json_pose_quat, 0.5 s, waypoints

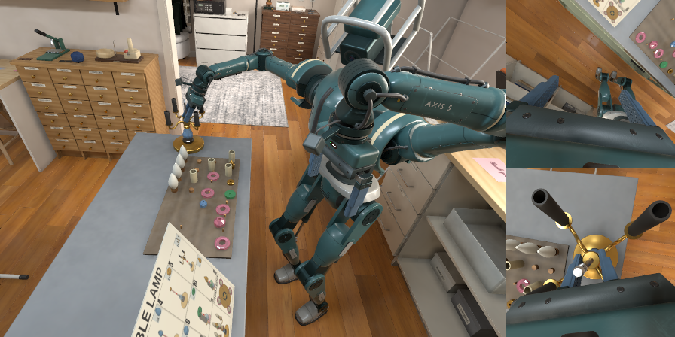R 482 -481 150, 46 -3 -89, -5 -100 0, 29. L 370 348 402, 0 0 -100, 0 -100 0, 110. Base. Camera 688 653 763, -34 -71 -62, -92 40 5
{"right": {"position": [0.482, -0.481, 0.150], "rotation": [0.007, 0.971, -0.025, 0.237], "gripper": 0.029}, "left": {"position": [0.370, 0.348, 0.402], "rotation": [0.000, -1.000, -0.001, -0.001], "gripper": 0.110}, "base": [0.000, 0.000, 0.000]}

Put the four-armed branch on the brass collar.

{"right": {"position": [0.482, -0.481, 0.146], "rotation": [0.006, 0.971, -0.029, 0.236], "gripper": 0.039}}
